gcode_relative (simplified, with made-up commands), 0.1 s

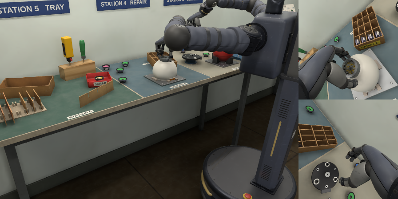R 551 -119 192, 0 0 -100, 99 16 0, 57, tips 15 10 125, 24 83 126, 6 83 125, -10 40 66, -21 39 60. L 479 237 122, 0 0 -100, -98 22 0, 65, tips 15 -7 124, 24 -87 125, 6 -87 125, -10 -41 66, -21 -39 59. Base. Camera -340 1268 522, 60 -66 -45, -74 -67 1

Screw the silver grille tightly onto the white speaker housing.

T1 G91 G1 X0.0 Y0.0 Z0.0 A0.0 B0.0 C0.0 S57.8
T2 G91 G1 X0.0 Y0.0 Z0.0 A0.0 B0.0 C11.3 S65.6
